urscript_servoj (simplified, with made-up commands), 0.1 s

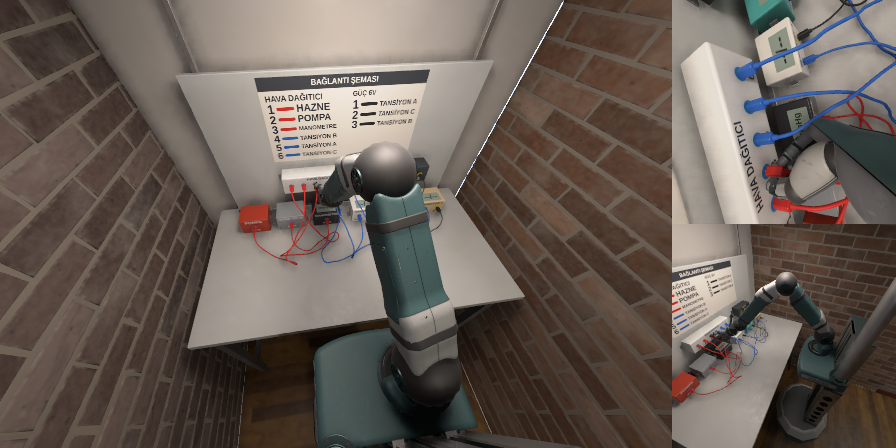R joints -13 38 104 -10 158, 723 157 202, 89 45 -13, 2 -31 -95, 10, tips 15 29 124, 15 63 125, 6 44 75. Torso joints 724. Base. Head -7 50. Camera 16 164 811, 64 -8 -77, -12 -99 0
servoj([-0.2343, 0.6643, 1.8224, -0.1764, 2.7499])
rq_move(229)
set_thumb([0.015, 0.029, 0.124])
set_index([0.015, 0.063, 0.125])
set_middle([0.006, 0.044, 0.075])
set_torso([0.724])
set_base([0.000, 0.000, 0.0000])
set_head([-0.1190, 0.8742])

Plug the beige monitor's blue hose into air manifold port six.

servoj([-0.2339, 0.6653, 1.8210, -0.1762, 2.7489])
rq_move(245)
set_thumb([0.015, 0.032, 0.124])
set_index([0.016, 0.058, 0.125])
set_middle([0.006, 0.043, 0.075])
set_base([0.000, 0.000, 0.0001])
